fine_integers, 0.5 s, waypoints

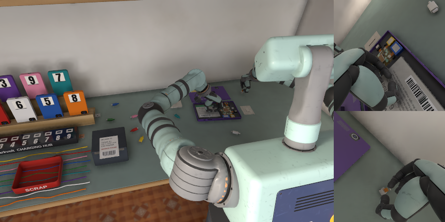R 676 -227 34, 0 0 -100, 99 -13 0, 7, tips 15 25 90, 15 54 92, 5 36 62. L 577 -28 5, 0 0 -100, 13 99 0, 1, tips 14 -29 90, 15 -49 91, 5 -36 60. Base. Camera -176 375 683, 75 -18 -63, -23 -97 1
67576,-22745,3387,23632,20694,-18,748,1459,2488,9048,1489,5366,9164,507,3627,6227,57689,-2808,496,-2038,-31336,58,113,1440,-2913,8972,1546,-4937,9050,536,-3634,6046,0,0,0

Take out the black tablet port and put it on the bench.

67963,-23149,3378,24380,19842,-31,1634,1398,1895,9019,1389,5966,9164,505,3637,6248,57693,-2822,320,-2028,-31327,37,217,1481,-2905,9034,1543,-4976,9080,533,-3633,6024,-4,15,0
